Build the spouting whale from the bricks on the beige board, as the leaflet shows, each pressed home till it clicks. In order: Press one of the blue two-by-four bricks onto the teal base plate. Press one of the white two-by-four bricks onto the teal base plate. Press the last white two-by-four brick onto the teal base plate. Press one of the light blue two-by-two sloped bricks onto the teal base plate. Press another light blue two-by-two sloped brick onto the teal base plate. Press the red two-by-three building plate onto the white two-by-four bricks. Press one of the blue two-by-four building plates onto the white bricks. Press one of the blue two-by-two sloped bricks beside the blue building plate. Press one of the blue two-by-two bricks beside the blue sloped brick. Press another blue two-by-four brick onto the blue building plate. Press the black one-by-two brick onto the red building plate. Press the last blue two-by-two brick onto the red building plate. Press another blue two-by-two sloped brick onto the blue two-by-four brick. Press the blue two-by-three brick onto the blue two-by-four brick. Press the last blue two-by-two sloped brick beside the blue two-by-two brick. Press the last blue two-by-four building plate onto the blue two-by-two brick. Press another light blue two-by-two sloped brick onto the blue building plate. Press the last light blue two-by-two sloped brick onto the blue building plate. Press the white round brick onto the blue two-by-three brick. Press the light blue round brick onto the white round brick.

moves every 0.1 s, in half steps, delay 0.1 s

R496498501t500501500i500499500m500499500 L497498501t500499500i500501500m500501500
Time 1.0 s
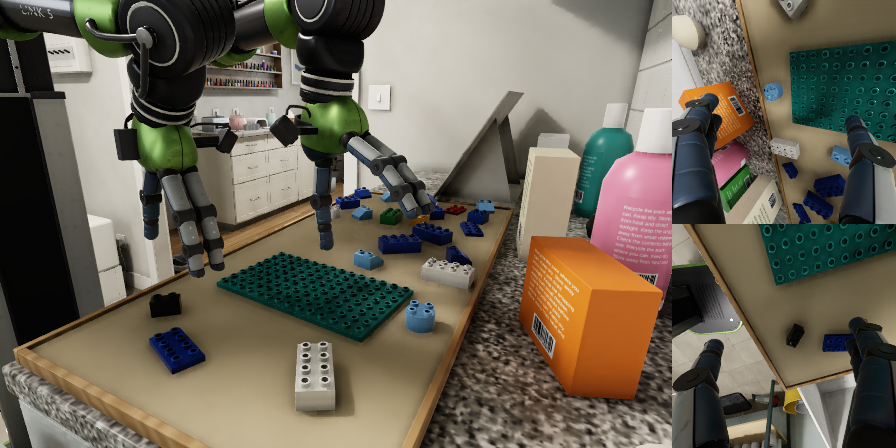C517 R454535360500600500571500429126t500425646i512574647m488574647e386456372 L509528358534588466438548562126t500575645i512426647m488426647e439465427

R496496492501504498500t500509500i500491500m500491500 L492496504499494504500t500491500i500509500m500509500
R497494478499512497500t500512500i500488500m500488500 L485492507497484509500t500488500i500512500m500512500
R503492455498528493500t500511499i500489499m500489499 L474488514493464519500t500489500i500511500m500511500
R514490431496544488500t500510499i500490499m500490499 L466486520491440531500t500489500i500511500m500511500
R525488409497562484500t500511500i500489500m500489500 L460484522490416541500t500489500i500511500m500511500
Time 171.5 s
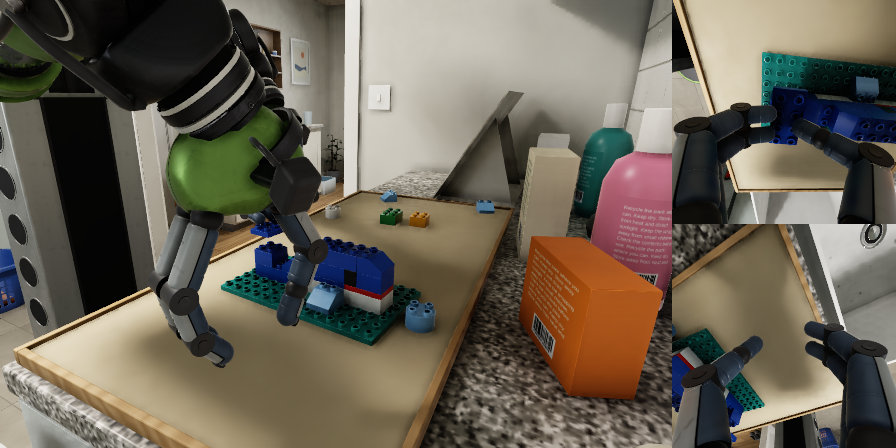C517 R485533315500600500423500436043t500469645i512529647m488530646e408479362 L478536377500600498583499445014t500516629i512485631m488484631e435488469

L497514501
hold
hold
hold
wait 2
L501498504
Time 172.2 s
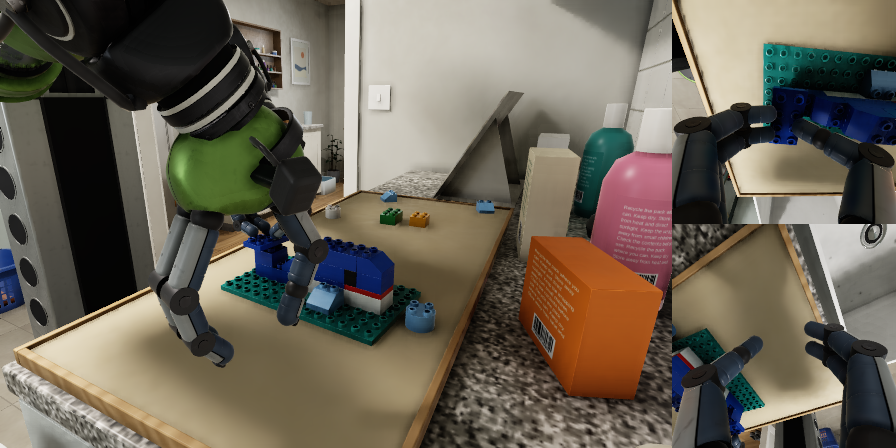C517 R485533315500600500423500436043t500469645i512529647m488530646e408479362 L478539377500600498583499444014t500516629i512485631m488485631e435488469

hold
hold
hold
L501502504499496496500
L502504505500494494500
L501506504500494494500
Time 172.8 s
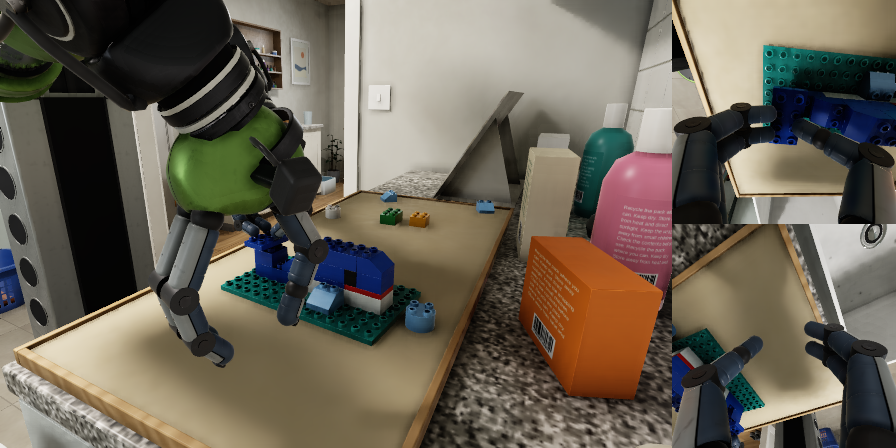C517 R485533315500600500423500436043t500469645i512529647m488530646e408479362 L478539377501600498584498446014t500516629i512485631m488485631e435488470

L499504502501496496500
L497504501
L498502499
L497502501
L499504502
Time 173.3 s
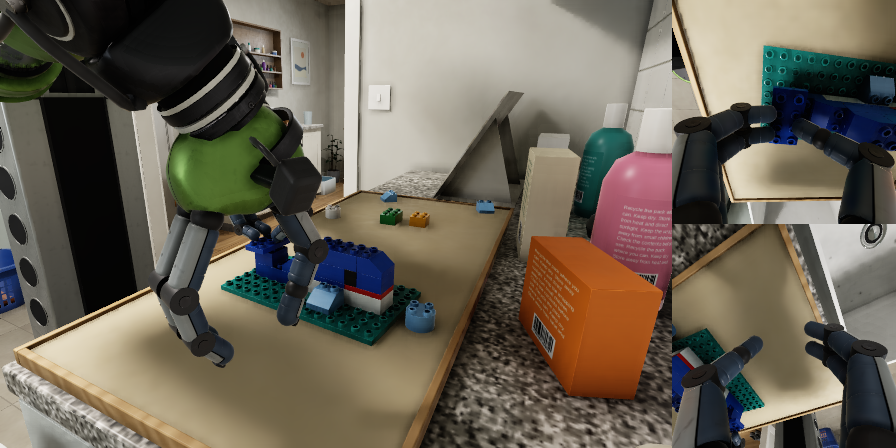C517 R485533315500600500423500436043t500469645i512529647m488530646e408479362 L478540377503600499585497447014t500516629i512485631m488485631e435488469

L499508504
L501512504
L501516504t500491495i500506498
L501522504t500490495m500508496
L501522504t500489494i500507497
Lm500509496
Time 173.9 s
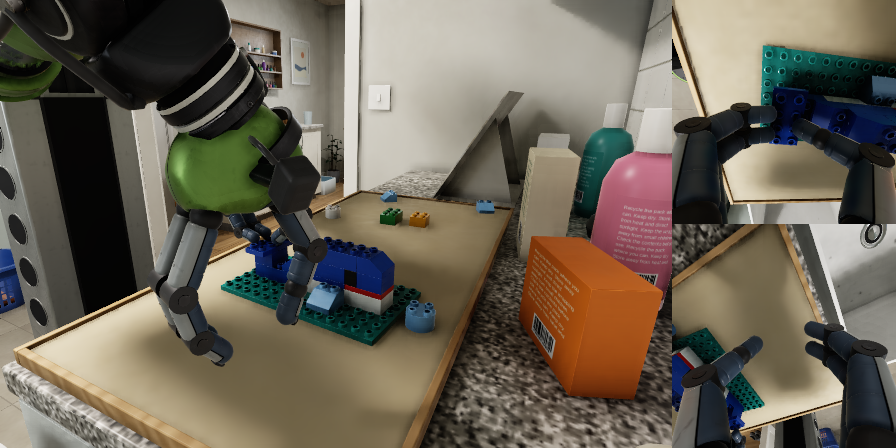C517 R485533315500600499423500436043t500469645i512529647m488530646e408479362 L478541377503600499585497447014t500516629i512485630m488484630e435488469

hold
Li500508497
hold
hold
R500486500 L499508504500500500500t500495498i500505499m500505499
R499472502 L499502504t500500501i500501500m500501500
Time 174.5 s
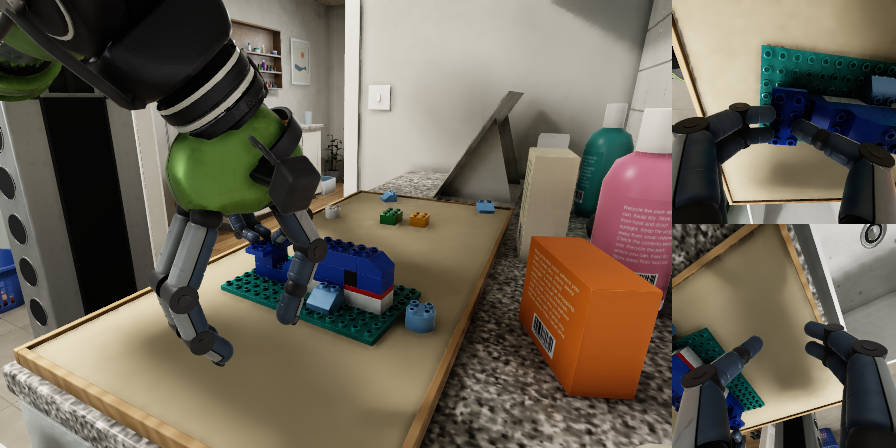C517 R485533315500600499423500436043t500469645i512529647m488530646e408479362 L478542377503600498585496447015t500516628i512484629m488484630e435488469

R499464502 L499498502t500502500i500499500m500499500
R499464502 Lt500503500i500497500m500497500
R499474502 L499496502t500504500i500496500m500496500
L499492504
L499478504i500499500
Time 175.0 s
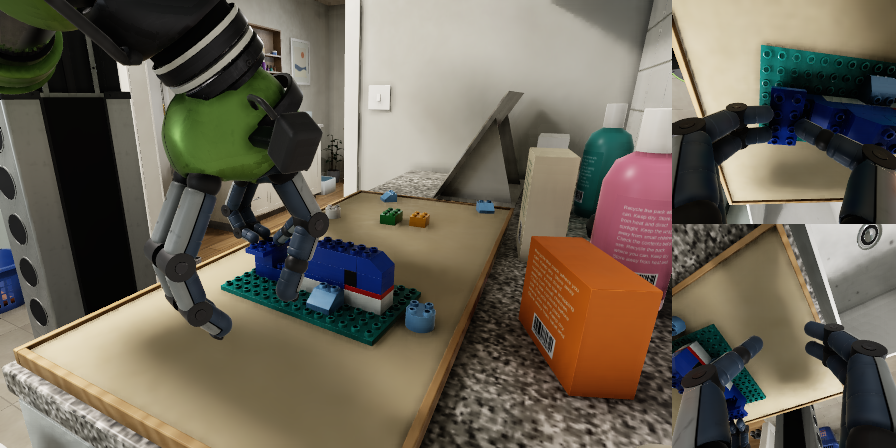C517 R486528315500600500423500436043t500469645i512529647m488530646e408479362 L478541377503600498585496447022t500519628i512481630m488481630e435488469

L499464504t500502500i500499500
L499452502501500503500t500501501i500499501
L499448502502500505500t500501501
L499470502
L499494502
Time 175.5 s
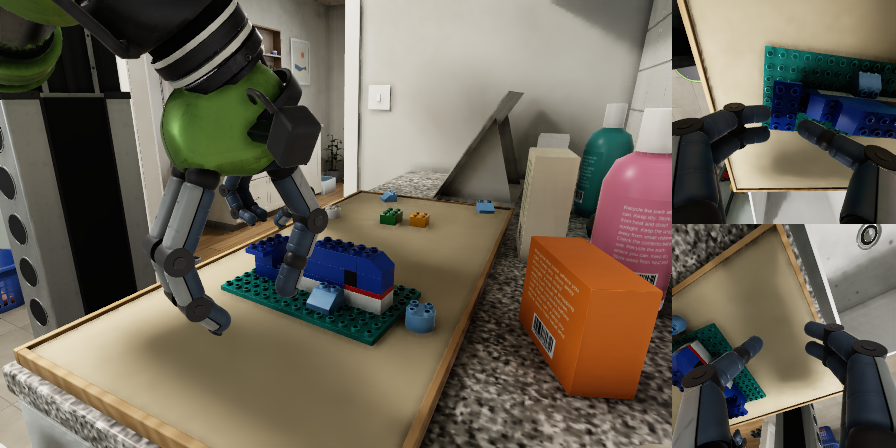C517 R485527315500600500423500436043t500469645i512529647m488530646e408479362 L478533377501600499585498447024t500521629i512480630m488480630e435488468

L499510504501500503500
R499498504
hold
L499500502
hold
hold
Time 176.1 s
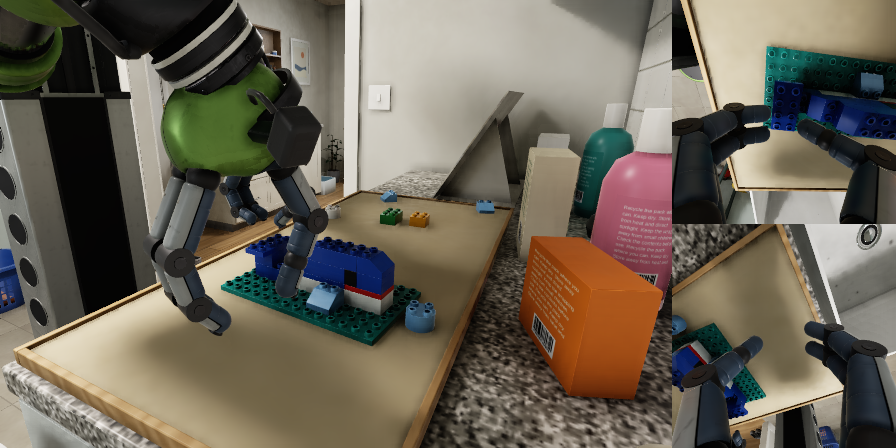C517 R485527315500600500423500436043t500469645i512529647m488530646e408479362 L478535377500600500585500447024t500521629i512480630m488480630e436487468

B500504500
B500516501
B499533502
R504496512499500502500 B498547503
R507494517 B498554504
B499553505
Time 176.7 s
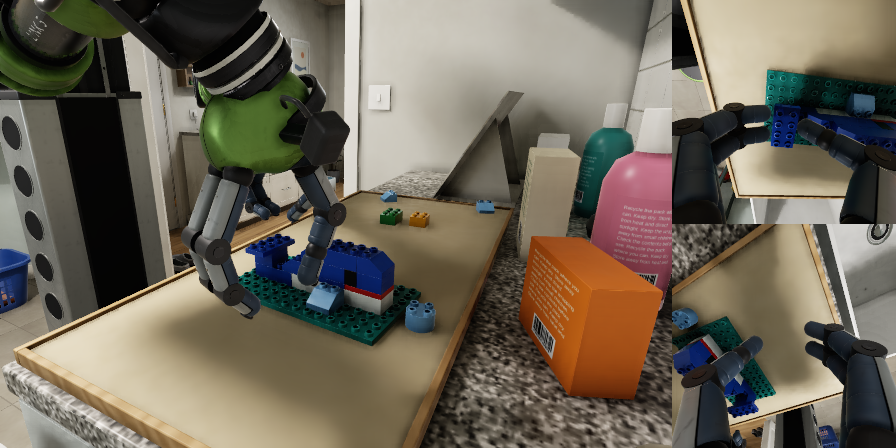C517 R492528327500600500424500435043t500469645i512529647m488530646e417479378 L485535389501600500585500447024t500521629i512480630m488480630e443488484

B499545504
B499530502
hold
hold
hold
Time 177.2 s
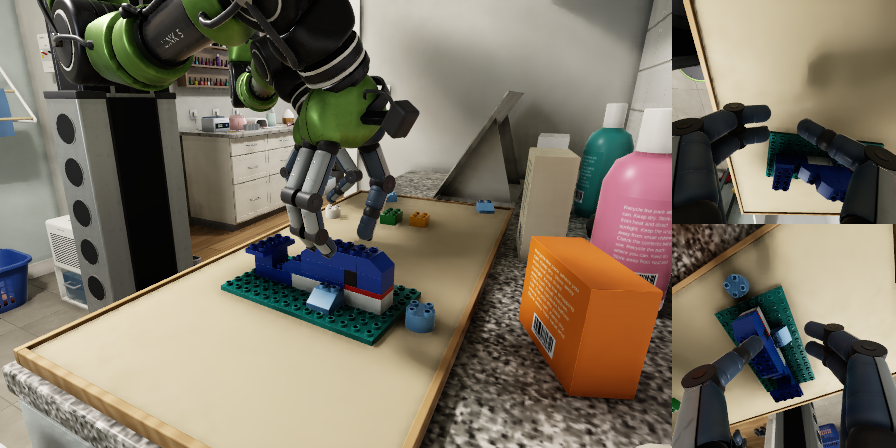C517 R502527345499600499424499435043t500469645i512529647m488530646e423479389 L494535407500600499586500448024t500521629i512480630m488480630e449487495

hold
hold
hold
hold
hold
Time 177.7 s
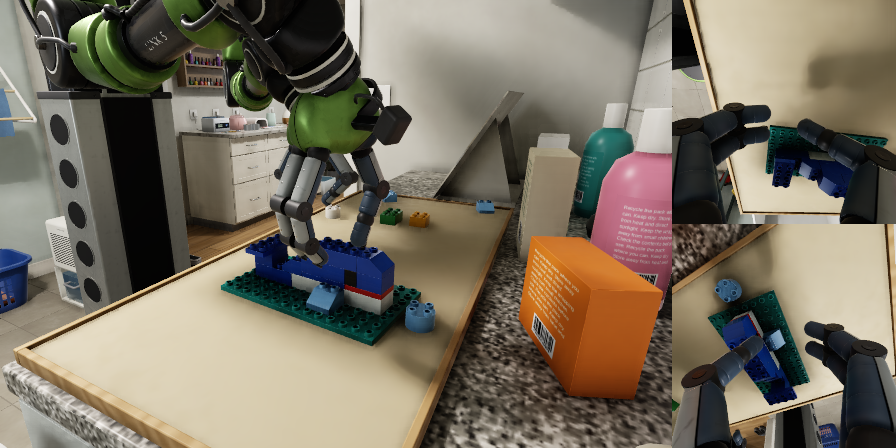C517 R501527344500600500424499435043t500469645i512529647m488530646e423479389 L493535405500600500586500448024t500521629i512480630m488480630e449487496

hold
hold
hold
hold
hold
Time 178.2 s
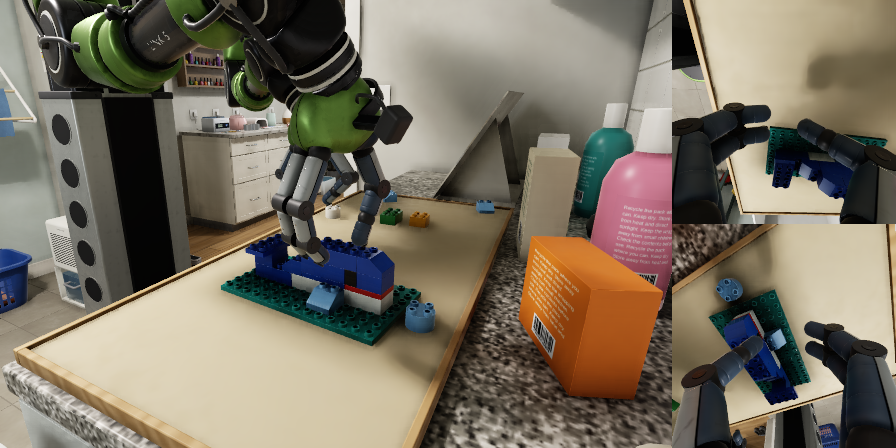C517 R501528343500600500424500435043t500469645i512529647m488530646e423479389 L493535405500600500586500448024t500521629i512480630m488480630e449487496

Lt500501501i500499501m500499501
Lt500508508i500493507m500493507
Lt500526516i500476516m500475516
Lt500542516i500463516m500463516
Lt500542507i500460508m500460508
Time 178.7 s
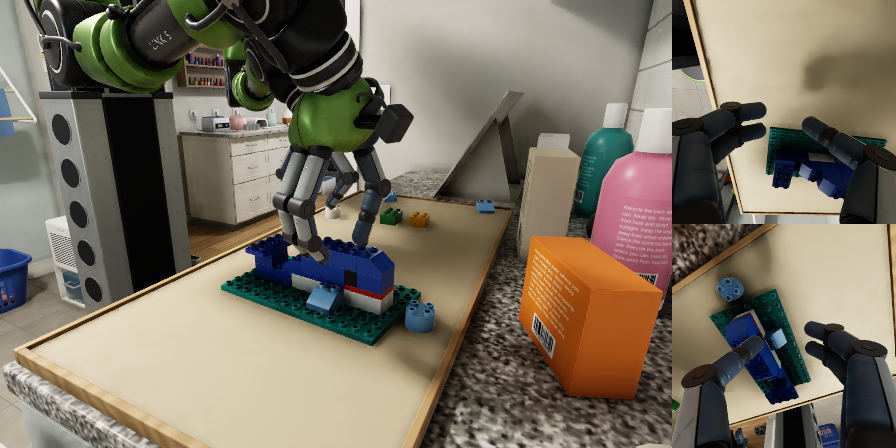C517 R501527343500600500424500435043t500469645i512529647m488530646e423479389 L493535405500600500586500448057t500538642i512464643m488464643e449487496

Lt500527500
Lt500513498i500485499m500486499
Li500492499m500491499
Li500495499
L502498505t500495500i500504500m500505500
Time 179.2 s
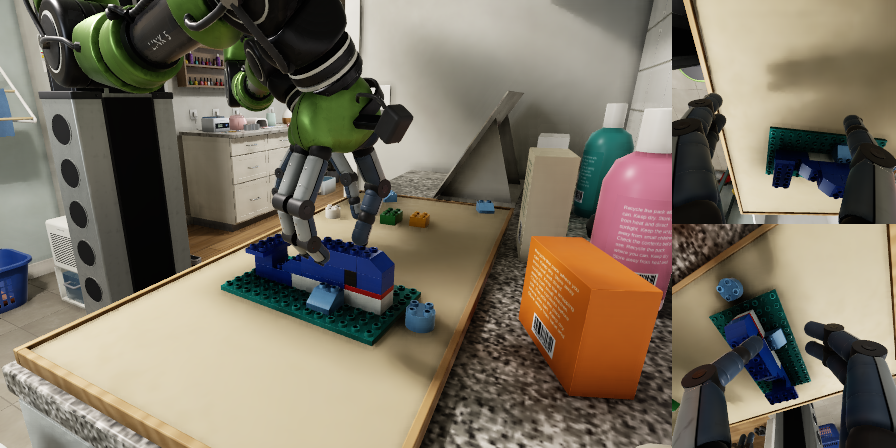C517 R501527343500600500424500435043t500469645i512529647m488530646e423479389 L493535405500600500586500448126t500575646i512427647m488427647e449487496

L515500512500498500500t500488500i500511500m500512500
L534500525503494499500i500511499
L563502543506490500500t500490499i500509499m500509499
L591502561513488500500t500489499i500510499m500510499
L616504574518486498500t500489500i500512500m500511500
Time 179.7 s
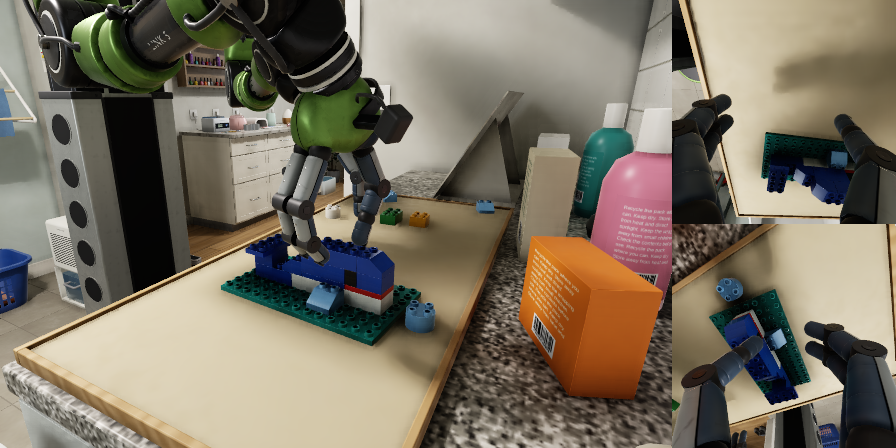C517 R501527343500600500424500435043t500469645i512529647m488530646e423479389 L499535409500600502587500451102t500560646i512441647m488441647e451487496

L630504584522488497500t500488500i500512500m500512500
L637504586525488496500t500487500i500512500m500512500
L638504589527490497500t500488500i500512500m500512500
L640504589527490497500t500488500i500512500m500512500
L640506591529492497500t500488500i500512500m500512500
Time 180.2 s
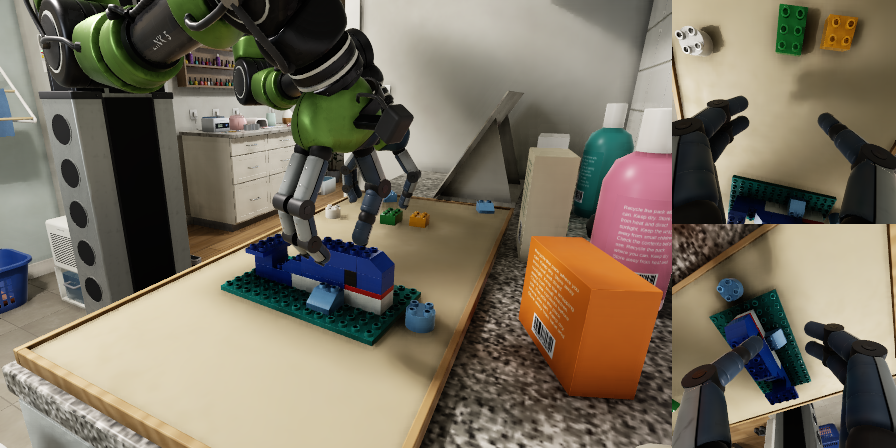C517 R501527343500600500424500435043t500469645i512529647m488530646e423479389 L525536426500599517591507459066t500542645i512459647m488459647e459485493

L640504591529492495500t500498500i500502500m500502500
L640504589529494495500t500492498i500506499m500506499
L640504589527496495500t500499500i500501500m500501500
L640504589527496497500t500492499i500506499m500506499
L638504589525498496500t500499501i500503501m500503501
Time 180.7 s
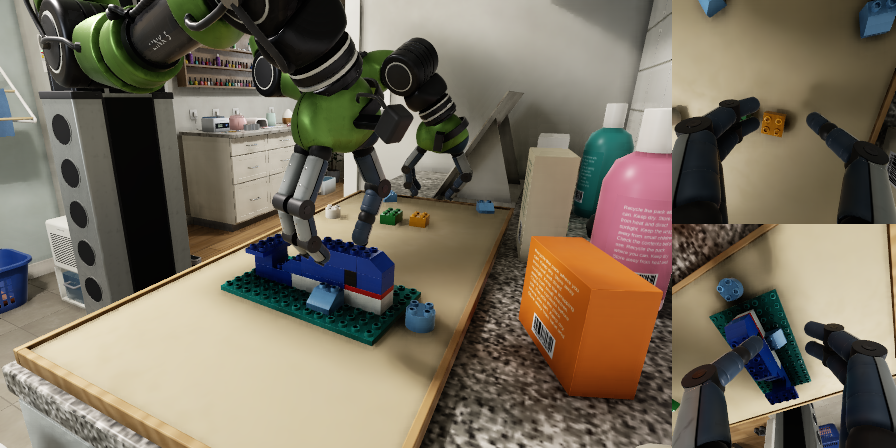C517 R501527343500600500424500435043t500469645i512529647m488530646e423479389 L554537444501593536593513466047t500532645i512468646m488467646e474479488

L633504585523498495500t500495500i500504500m500504500
L617504577518498496500t500490498i500508499m500508499
L600502567515496495500t500502500i500499500m500499500
L574500549510496495500t500505501i500498501m500498501
L549500534i500496501m500496501
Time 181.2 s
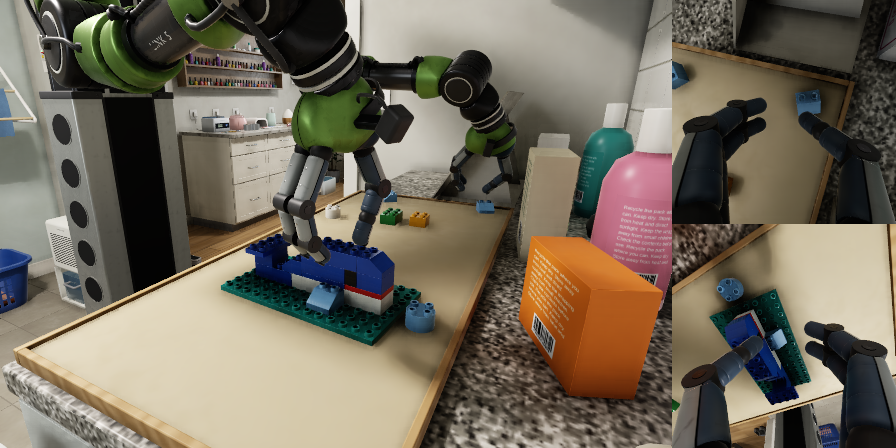C517 R501527343500600500424500435043t500469645i512529647m488530646e423479389 L578539460501587549594516470036t500526645i512473646m488473646e491470485

L526498517
L509498510
hold
hold
hold
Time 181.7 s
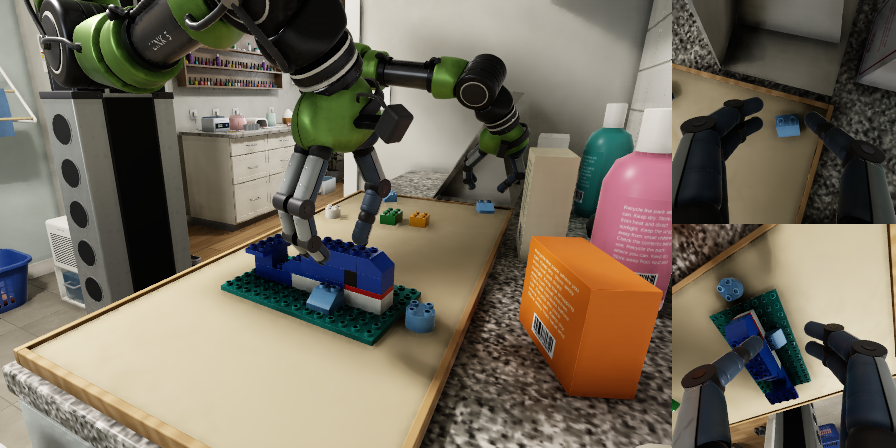C517 R501527343500600500424500435043t500469645i512529647m488530646e423479389 L583539464502586551594515471043t500531646i512470647m488470647e493468485

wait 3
L497498501
hold
hold
L498508499500498500500
L499518497502496501500
L498534499
L498542499
L497540501
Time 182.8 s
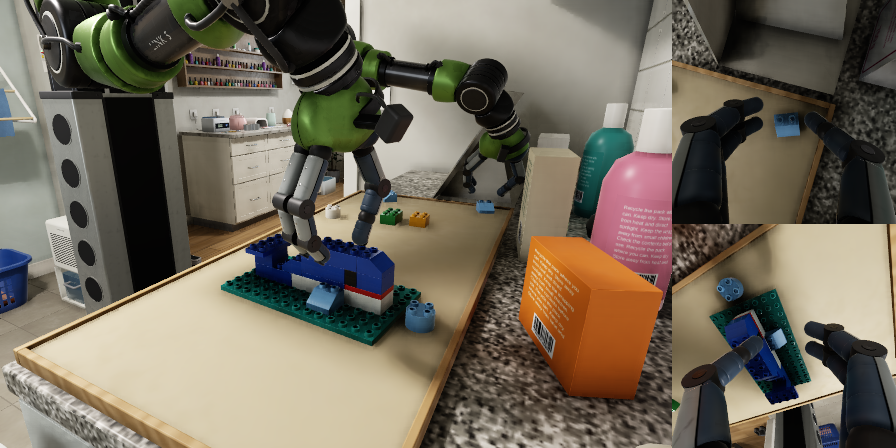C517 R501527343500600500424500435043t500469645i512529647m488530646e423479389 L583542463500586551595516473043t500531646i512470647m488470647e496465483

L497532501t500496500i500505500m500505500
L497520503t500488500i500512500m500512500
L497512503t500494499i500505499m500505499
Lt500498500i500503500m500503500
Lt500497499i500502499m500503499
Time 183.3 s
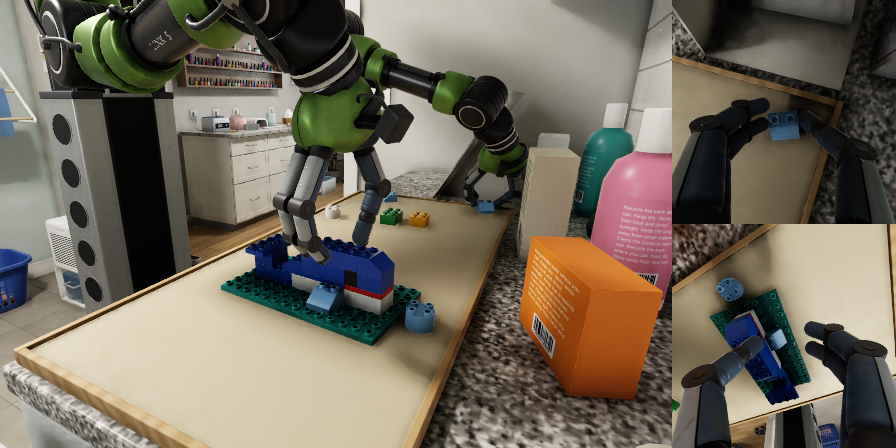C517 R501527343500600500424500435043t500469645i512529647m488530646e423479389 L583548463500586551595516473028t500523645i512478646m488477647e499462481

L497498503t500488496i500510497m500510497
Lt500480492i500516495m500517495
Lt500478491i500516495m500520493
Lt500481492m500522492
Lt500484494m500525491
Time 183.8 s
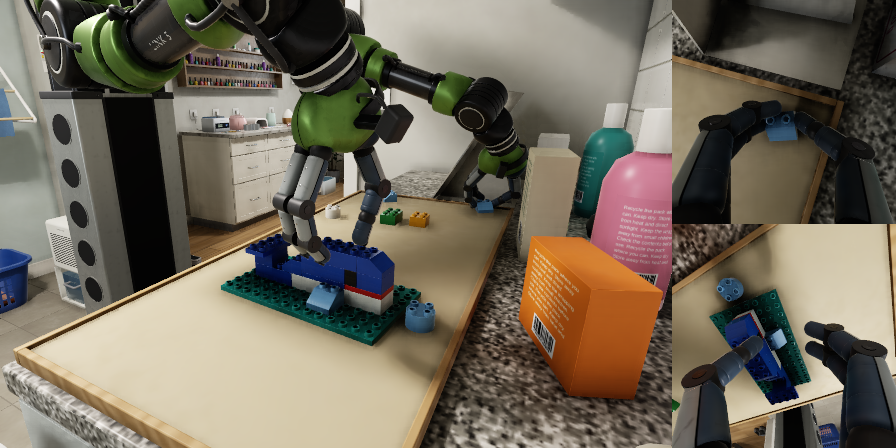C517 R501527343500600500424500435043t500469645i512529647m488530646e423479389 L583548463500586551595516473015t500516643i512493642m488475647e499461481

L497494503t500486495i500501500m500522493
L497480503t500488496i500499501m500520494
L494462500t500489497i500498501m500519494
L479448488500502500500t500491497i500498501m500518494
L457444472499504502500t500492498i500497501m500517495
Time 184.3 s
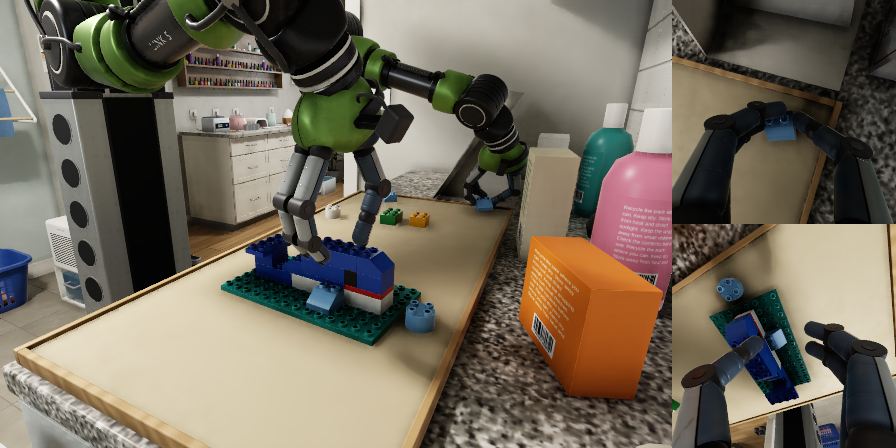C517 R501527343500600500424500435043t500469645i512529647m488530646e423479389 L583545463500586551595516473015t500517644i512493642m488475648e496465483

L426454451499506502500t500494498i500497501m500516495
L403466432501508503500t500495498i500497501m500515495
L386480420502508501500t500495499i500496502m500514496
L380488413503508499500m500516495
L378494413503508499500t500493498i500499500m500517495
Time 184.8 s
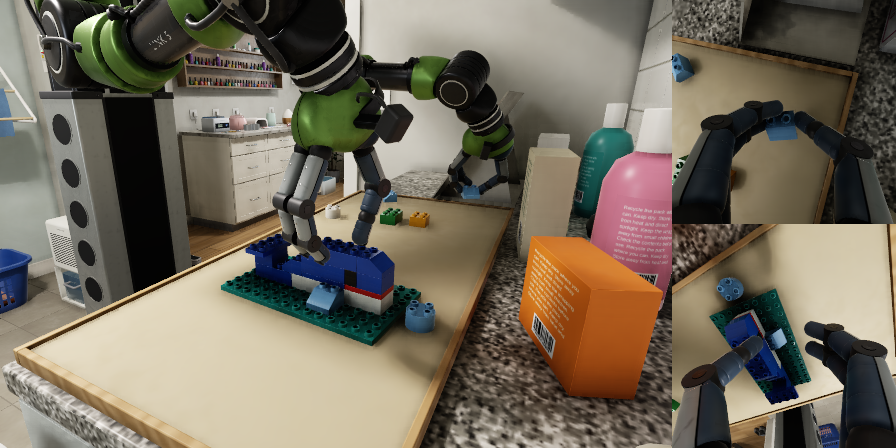C517 R501527343500600500424500435043t500469645i512529647m488530646e423479389 L567538451502586551593516468019t500519645i512489644m488476647e482474482

L377498415502508501500m500515495
L377500415502508501500t500491497i500501500m500513496
L377502415501510503500t500492497m500514496
L382504414501512503500
L386510420501512503500m500513496
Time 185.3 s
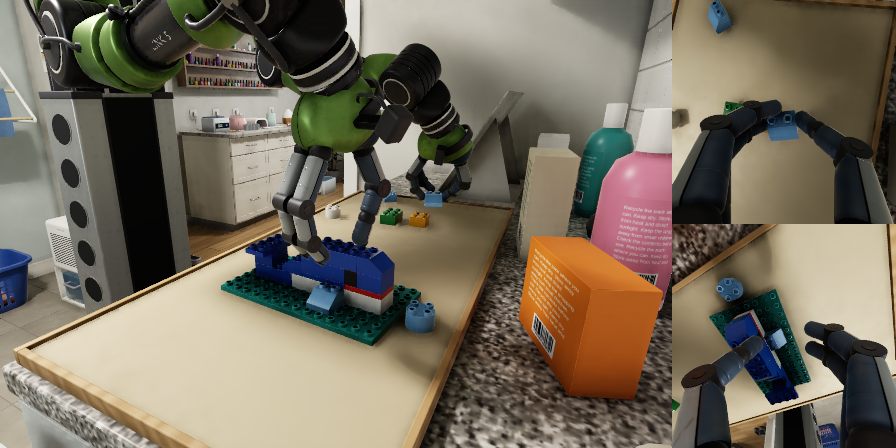C517 R501527343500600500424500435043t500469645i512529647m488530646e423479389 L543538433506585552591516462019t500519645i512489644m488477647e470477478

L400520429502512505500t500493498i500499500
L420530444501510504500
L449536465501506504500
L472536484
L489526496499502502500
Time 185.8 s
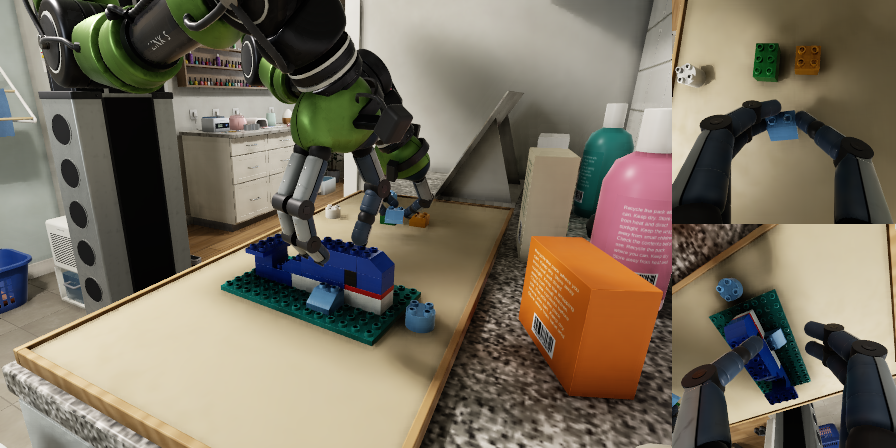C517 R501528343500600500424500435043t500469645i512529647m488530646e423479389 L527543420508585553588519456019t500519645i512488644m488477647e465476473

hold
hold
Lt500492498m500514496
hold
hold
hold
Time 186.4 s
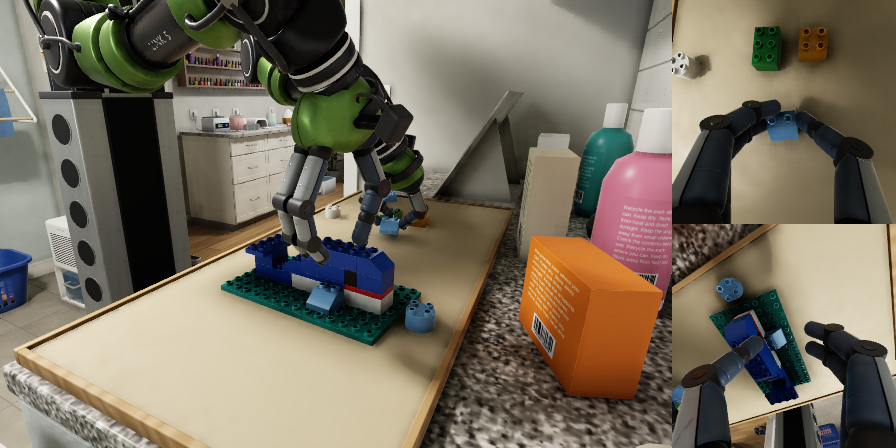C517 R501528343500600500424500435043t500469645i512529647m488530646e423479389 L526545419508585553587520456019t500519645i512488644m488477647e465476472

Lt500493498m500512497
L502498505t500494498i500499500
hold
hold
Lm500513496
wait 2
L499504504497500497500
L497510503495500496500t500493498m500513496
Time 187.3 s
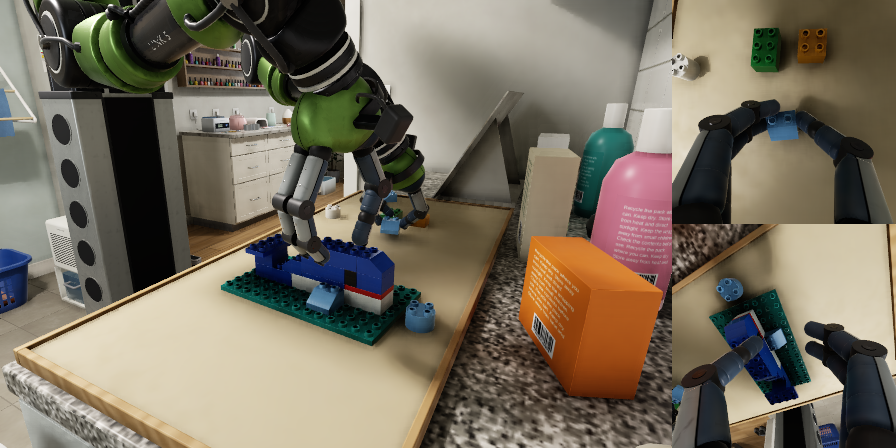C517 R501527343500600500424500435043t500469645i512529647m488530646e423479389 L526545420508585553587519456020t500520645i512487644m488477647e466476473

L497514503494500494500
L497512503493500495500
L499510504495500496500
L499508504t500495498m500510497
Lt500498499m500503499
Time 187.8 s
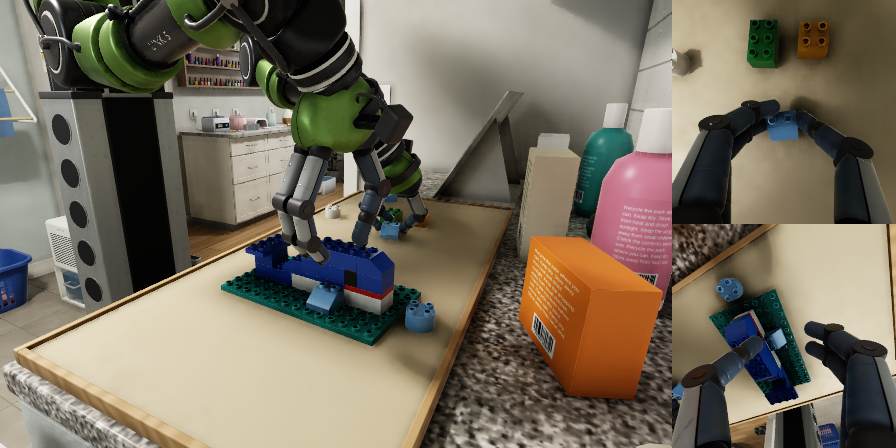C517 R501527343500600500424500435043t500469645i512529647m488530646e423479389 L526548420510586549588515455020t500520645i512487644m488477647e464477474

L499502504t500501500i500499500m500499500
Lt500502500i500498500m500498500
Lt500503500i500496500m500497500
Lt500504500i500495500m500496500
Lt500509500i500487501m500493499
